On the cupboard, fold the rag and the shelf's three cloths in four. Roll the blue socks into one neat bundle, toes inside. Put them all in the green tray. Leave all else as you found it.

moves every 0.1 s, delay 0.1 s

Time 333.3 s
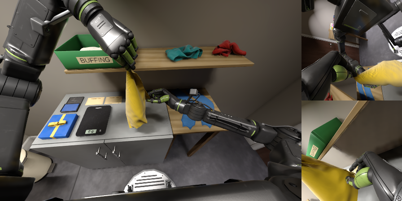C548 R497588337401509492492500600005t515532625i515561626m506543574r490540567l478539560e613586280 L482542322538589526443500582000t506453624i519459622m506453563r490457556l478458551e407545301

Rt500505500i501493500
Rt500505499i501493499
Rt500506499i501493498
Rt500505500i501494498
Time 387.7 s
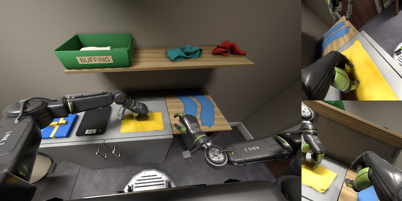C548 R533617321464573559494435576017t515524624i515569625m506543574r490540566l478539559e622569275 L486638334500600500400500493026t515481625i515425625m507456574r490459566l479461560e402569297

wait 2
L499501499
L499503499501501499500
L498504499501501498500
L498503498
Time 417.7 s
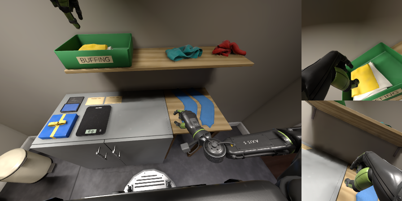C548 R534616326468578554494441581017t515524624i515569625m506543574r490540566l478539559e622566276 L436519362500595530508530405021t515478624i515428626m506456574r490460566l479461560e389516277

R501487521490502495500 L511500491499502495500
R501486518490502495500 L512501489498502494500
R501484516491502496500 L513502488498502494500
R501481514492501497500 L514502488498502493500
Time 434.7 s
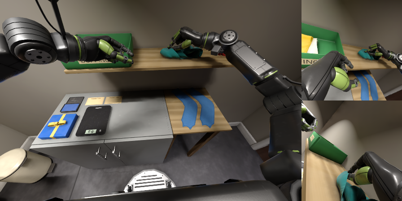C548 R524546381431566531441424528000t515539625i517552626m506544564r490541557l478541552e605559299 L480540336586550507508500400020t515477624i515428626m506456574r490460566l479461560e377539273

R499481494499504497500m500501499l500501499 L492506494
R499479493498505497500r500501499 L491507494500500499500
R500477493498505496500r500502499 L490508493
R499477492498505495500 L490509492500500499500
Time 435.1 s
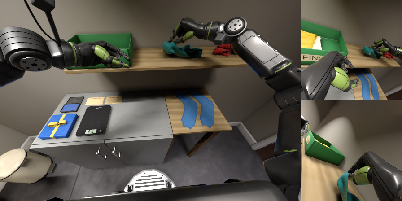C548 R524538379437570534439428534000t515539625i517552626m506545563r490542556l478542551e607552298 L477543334587549507509500400020t515477624i515428626m506456574r490460566l479461560e375541269

R499477492497506496500e503474494 L490509493
R499478492498506496500 L490510493500501499500
R500480492498506496500 L490510493
R499482490498506496500 L490510494500500499500
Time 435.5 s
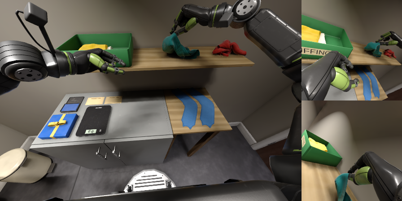C548 R524530377443574536438433540000t515539625i517552626m506545563r490543556l478542551e608541296 L473547332588548507508500400020t515477624i515428626m506456574r490460566l479461560e372544263

R499483489498507496500 L491510494
R498484488498508496500 L493511495501500499500
R497484486498508496500 L493511495
R497483484498508495500 L493512496500500499500
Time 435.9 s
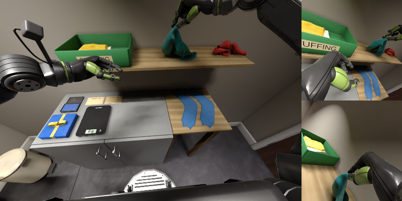C548 R524523372453579539439439551000t515539625i517552626m506545563r490543556l478542551e609532293 L469553329588546507508500400020t515477624i515428626m506456574r490460566l479461560e369547257

R496483483498509495500 L493513496500500498500
R496484482498510495500 L493514496500500498500
R496486481498510495500e496476490 L493515496
R496487481498510496500 L493516496500500498500
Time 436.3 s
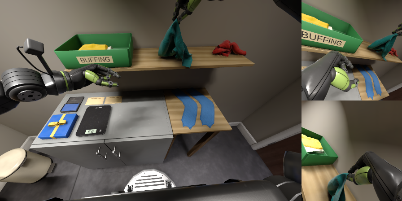C548 R523516365465584543443445561000t515539625i516552626m506545563r490543556l478542551e608523289 L466559328589544507508500400020t515477624i515428626m506456574r490460566l479461560e367550252

R495489481498510496500 L493517496
R495492481497510495500 L493517496500500498500
R496493482497510495500 L494517496
R496496483498509496500 L494517497500500498500
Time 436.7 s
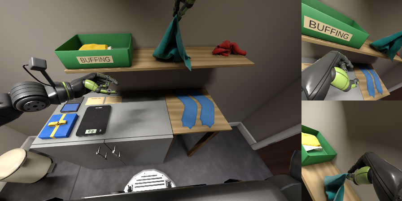C548 R521512357478587544450451571000t515539625i516552626m506545563r490543556l478542551e606514285 L462567327591542507508500400020t515477624i515428626m506456574r490460566l479461560e366552247

R495499482498509496500 L495516497
R494500482498509496500 L496516497500500498500
R494501481497508496500e490483494 L497515497
R494503480497508496500 L497515497501500498500
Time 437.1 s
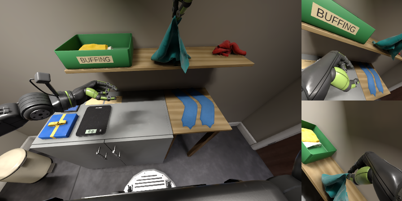C548 R519512350489589544458456579000t515539625i516552626m506545563r490543556l478542551e603507284 L460574326592539507508499400020t515477624i515428626m506456574r490460566l479461560e366554244

R493504480497508496500 L498514497
R492505480497508496500 L500513498500500499500
R493505482497508496500 L501512499500500498500
R493506483498507496500 L502512498500500498500
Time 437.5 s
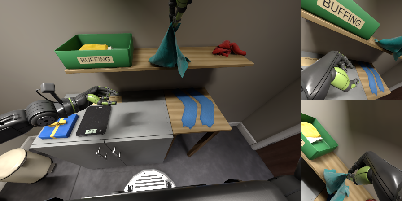C548 R516514342498591541465461585000t515539625i517552626m506545563r490543556l478542551e598500282 L460580325593537508508500400020t515477624i515428626m506456574r490460566l479461560e366556243

R493506484498507496500 L502512498500499498500
R493507487497507496500 L502512498500499498500
R494507490497507496500 L502512498500500498500
R495508492497507496500e483488498 L503512498501500498500
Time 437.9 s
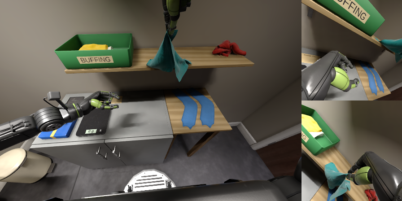C548 R513518336509593536473467591000t515539625i517552626m506545563r490543556l478542551e591495281 L460586325594533508509500400020t515477624i515428626m506456574r490460566l479461560e366559243

R495510494497507496500 L504512498501499498500
R494512495498507496500 L503512498500499498500
R495514496498507495500 L502511499500499498500
R495516496497507495500 L503509499500499498500
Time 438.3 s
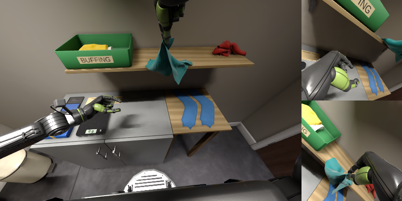C548 R510523333519593531481472594000t514539625i517552626m506545563r490543556l478542551e583491281 L461592324595531509510500400020t515477624i515428626m506456574r490460566l479461560e367565243

R495517496497507495500 L503509499500499498500
R496516497498506495500 L502507499500499498500
R496514497498505496500 L502505498
R497512497498504497500 L503504498500499499500
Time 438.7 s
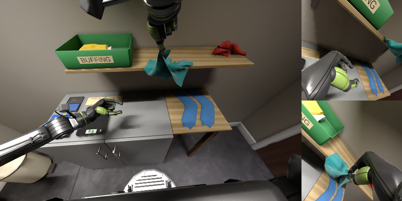C548 R508530332528592526488477597000t514539625i517552626m506545563r490543556l478542551e574489283 L462596324596528510511500401020t515477624i515428626m506456574r490460566l479461560e368571242

R499508498499503498500 L503503499
R501504499
R501501499
R501500499500500500500
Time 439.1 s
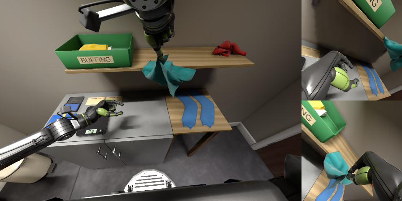C548 R507534332532592523492479597000t514539625i517552626m506545563r490543556l478542551e570488285 L462597324596527511512499401020t515477624i515428626m506456574r490460566l479461560e369574241

hold
hold
hold
hold
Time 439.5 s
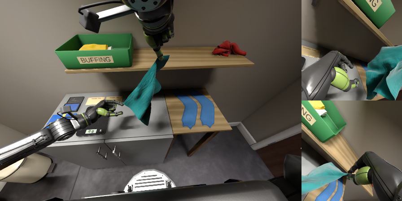C548 R507535332532592522492479597000t514539625i517552626m506545563r490543556l478542551e570488285 L462597324596527511512499401020t515477624i515428626m506456574r490460566l479461560e369574241

hold
R503499499e501498496 L502499499
R504499499 L503499499
hold
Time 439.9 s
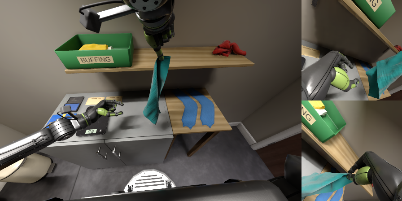C548 R507534332532592523492479597000t514539625i517552626m506545563r490543556l478542551e570488284 L463597324596527511512499401020t515477624i515428626m506456574r490460566l479461560e369574241

hold
hold
hold
hold
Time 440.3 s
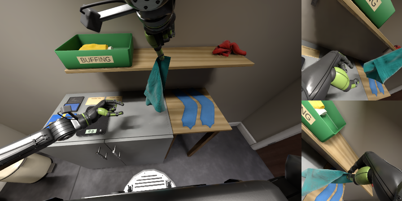C548 R508534332532592523492479597000t514539625i517552626m506545563r490543556l478542551e570488284 L463597324596527511511499401020t515477624i515428626m506456574r490460566l479461560e369575241

hold
hold
hold
hold
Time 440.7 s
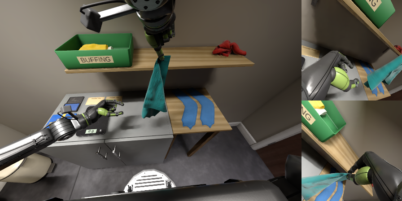C548 R508534332532592523492479597000t514539625i517552626m506545563r490543556l478542551e570488284 L463597324596527511512499401020t515477624i515428626m506456574r490460566l479461560e369575241

hold
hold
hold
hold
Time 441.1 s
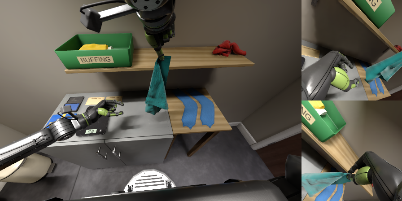C548 R508534332532592523492479597000t514539625i517552626m506545563r490543556l478542551e570488284 L463597324596527511512499401020t515477624i515428626m506456574r490460566l479461560e369575241

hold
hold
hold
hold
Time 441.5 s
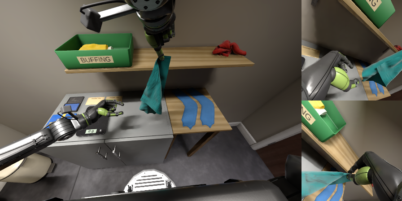C548 R508534332532592523492479597000t514539625i517552626m506545563r490543556l478542551e570488284 L463597324596527511512499401020t515477624i515428626m506456574r490460566l479461560e369575241

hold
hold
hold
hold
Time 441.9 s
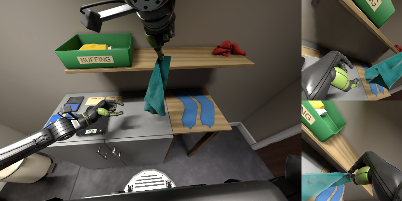C548 R508534332532592523492479597000t514539625i517552626m506545563r490543556l478542551e570488284 L463597324596527511512499401020t515477624i515428626m506456574r490460566l479461560e369575241

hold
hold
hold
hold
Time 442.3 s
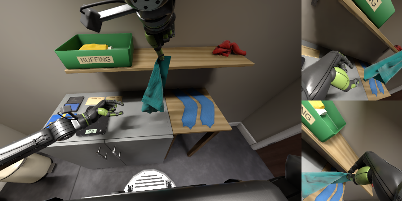C548 R508534332532592523492479597000t514539625i517552626m506545563r490543556l478542551e570488284 L463597324596527511512499401020t515477624i515428626m506456574r490460566l479461560e369575241

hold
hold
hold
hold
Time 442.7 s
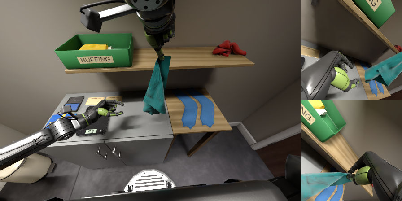C548 R508534332532592523492479597000t514539625i517552626m506545563r490543556l478542551e570488284 L463597324596527511512499401020t515477624i515428626m506456574r490460566l479461560e369575241

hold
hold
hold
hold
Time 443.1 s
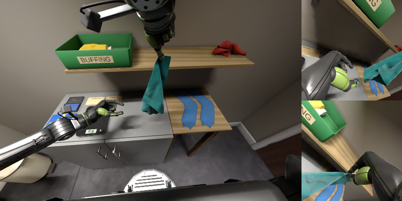C548 R508534332532592523492479597000t514539625i517552626m506545563r490543556l478542551e570488284 L463597324596527511512499401020t515477624i515428626m506456574r490460566l479461560e369575241

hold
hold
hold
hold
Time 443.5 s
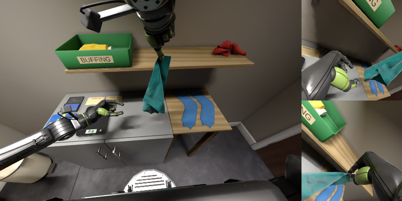C548 R508534332532592523492479597000t514539625i517552626m506545563r490543556l478542551e570488284 L463597324596527511512499401020t515477624i515428626m506456574r490460566l479461560e369575241

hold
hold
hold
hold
